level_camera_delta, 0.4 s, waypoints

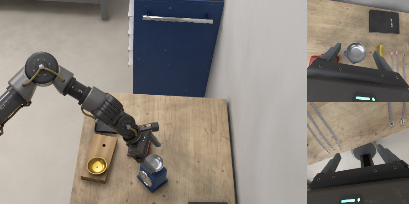R -205 1339 365, 0 100 0, -19 0 -98, 110. L 62 1339 818, 56 82 -11, -19 0 -98, 98. Camera 1508, 3 78 62, 100 -4 0

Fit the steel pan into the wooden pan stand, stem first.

R500500500 L499543500
